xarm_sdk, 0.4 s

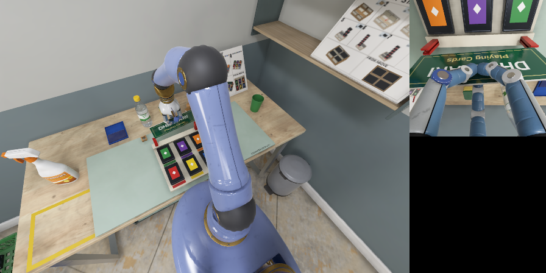R 554 1 179, 8 -3 -100, 53 85 1, 1, tips 0 -8 147, 7 2 146, -8 5 148. Base. Camera 6 117 779, 52 -28 -81, -47 -88 0
arm.set_servo_cartesian([554.4, 0.9, 179.2, 179.2, 4.8, 147.7])
arm.set_gripper_position(6)
arm.move_thumb(0.0, -8.3, 146.7)
arm.move_index(7.1, 2.5, 146.0)
arm.move_middle(-8.3, 5.2, 148.0)
base.move(0.0, 0.0, 0.0)

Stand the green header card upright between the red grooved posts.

arm.set_servo_cartesian([554.7, -0.9, 172.0, 177.0, 6.1, 146.0])
arm.set_gripper_position(0)
arm.move_thumb(0.0, -2.5, 143.7)
arm.move_index(-0.7, 1.3, 142.1)
arm.move_middle(2.7, -3.8, 141.0)
